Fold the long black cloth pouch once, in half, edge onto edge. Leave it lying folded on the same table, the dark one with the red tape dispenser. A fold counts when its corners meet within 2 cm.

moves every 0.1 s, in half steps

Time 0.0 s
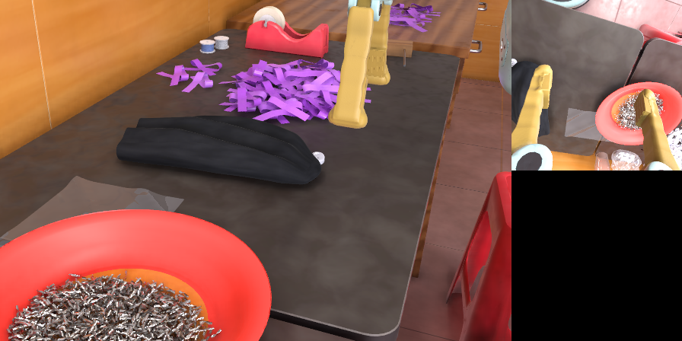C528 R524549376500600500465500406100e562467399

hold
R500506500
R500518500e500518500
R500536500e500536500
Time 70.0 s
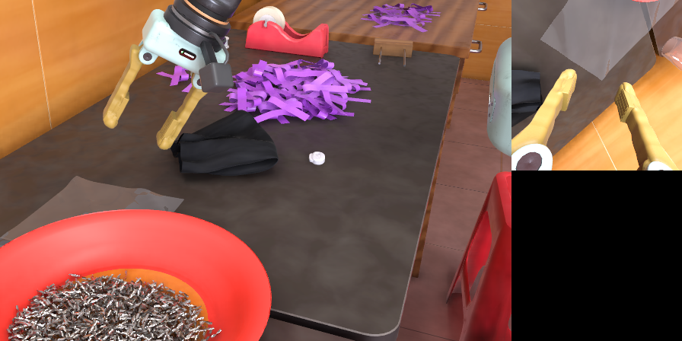C528 R466570405449586500415449487049e544502411

R490504480450590507500
R490504482448588507500
R492506486445586506500
R495508491454572506500
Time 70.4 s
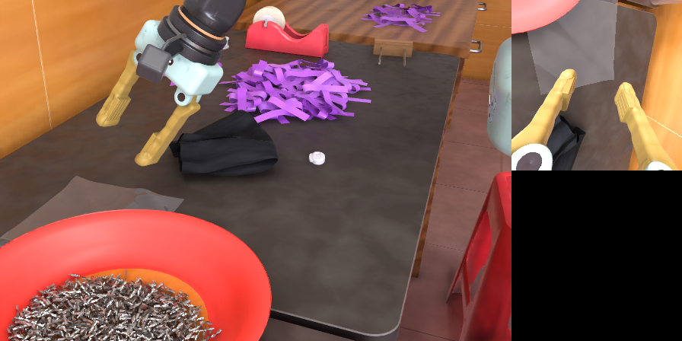C528 R464572401445584502433455559049e543505409

R496504495474540504500
hold
hold
R502500501500500500500
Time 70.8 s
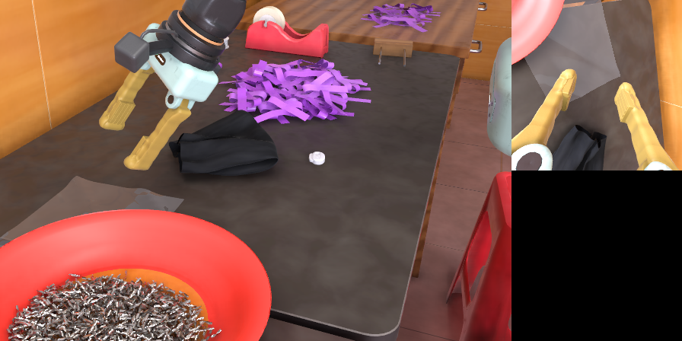C528 R463572400444583502445461574049e543505408

hold
R500500500
hold
R500500500
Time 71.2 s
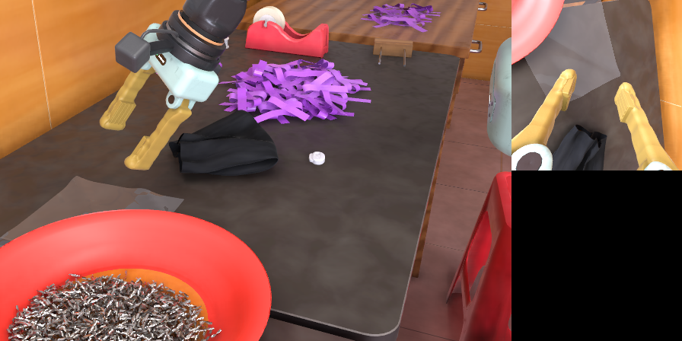C528 R463572400444583503446461574049e543505408

R513490494499498496540
R544468478500490485540
R571450466501484477540
R586448459500482473540
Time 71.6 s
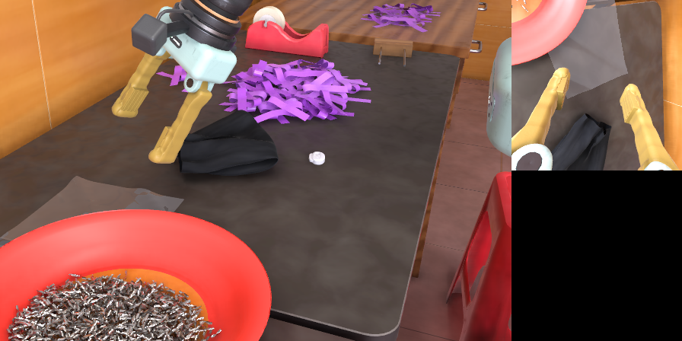C528 R472566396452588499438466571076e547497407

R592454458502482472524
R594462459502484472500
R597468460503484470500
R600472459503486470500
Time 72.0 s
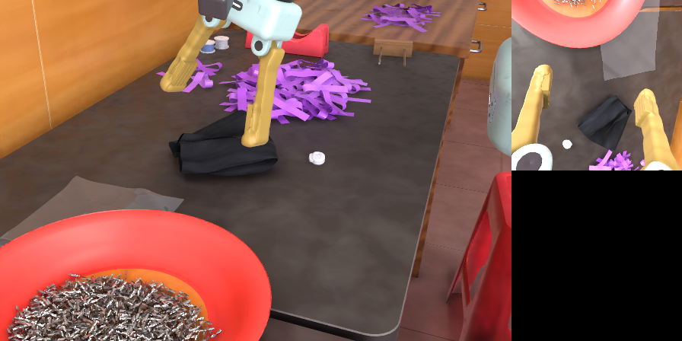C528 R491558387469595496425478562100e555486405

R600476459504486472500
R601482461504488472500
R589488469505490475500
R549494483
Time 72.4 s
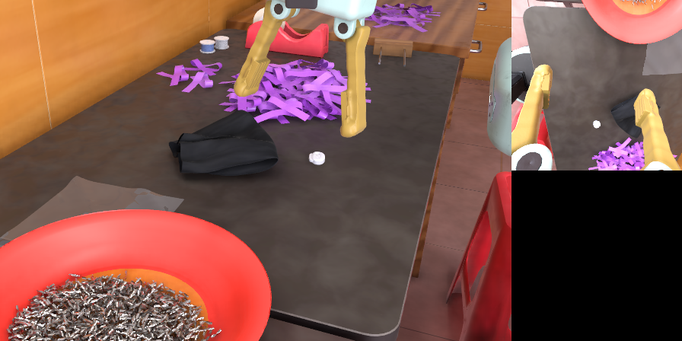C528 R511553379487599498417490555100e563481402

R515498495500498494500
hold
hold
hold
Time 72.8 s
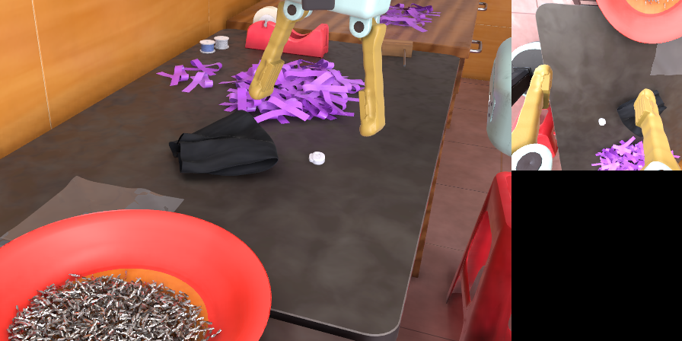C528 R513553378490599498416492554100e563480402

hold
hold
hold
hold
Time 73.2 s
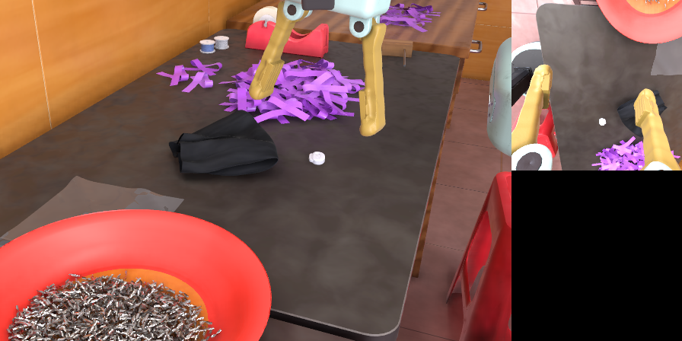C528 R513553378490599498416493554100e563481402

hold
hold
hold
hold
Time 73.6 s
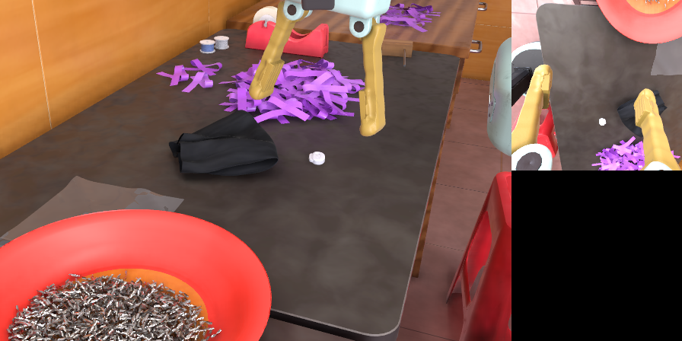C528 R513553378490599498416493554100e563481402

done
